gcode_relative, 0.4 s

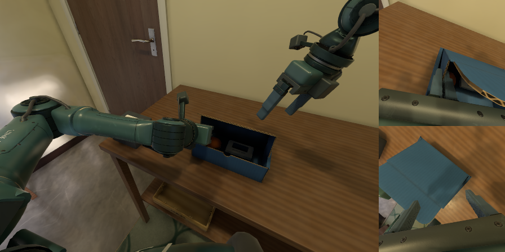R 480 -88 208, 8 28 -96, 66 -74 -16, 97. L 484 103 101, 83 -14 -54, -11 -99 8, 2. Base. Head 18 39. Camera 111 26 419, 74 23 -63, 30 -95 0

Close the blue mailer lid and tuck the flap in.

T1 G91 G1 X-8.8 Y32.4 Z3.6 A0.3 B7.8 C13.8 S96.7
T2 G91 G1 X0.0 Y0.0 Z0.0 A0.0 B0.0 C0.0 S0.5
